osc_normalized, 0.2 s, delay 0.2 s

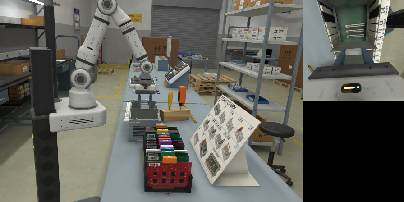R 378 -138 152, 0 -2 -100, -91 41 0, 49. Base. Camera -250 -1379 549, 46 85 -26, 88 -46 5

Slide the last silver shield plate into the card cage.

[0.001, 0.000, -0.039, 0.000, 0.000, 0.000, 0.28, 0.000, 0.000, 0.000]
